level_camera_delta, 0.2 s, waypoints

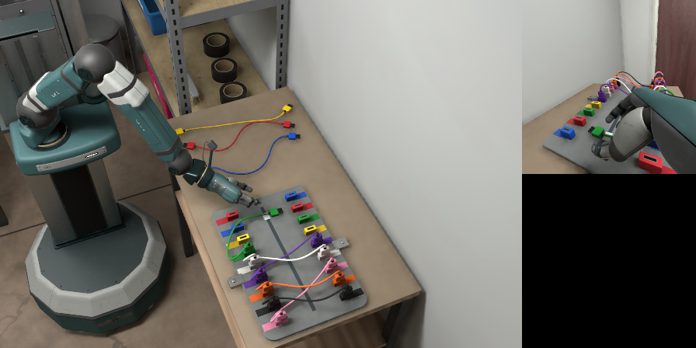R -27 1358 1070, 72 64 28, 45 -11 -88, 24, tips 15 19 124, 15 74 126, 6 43 74. Base. Camera 1434, 0 76 65, 100 0 0

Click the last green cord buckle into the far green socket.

R508516478511510494501t500500500i500500500m500500500 B500500500
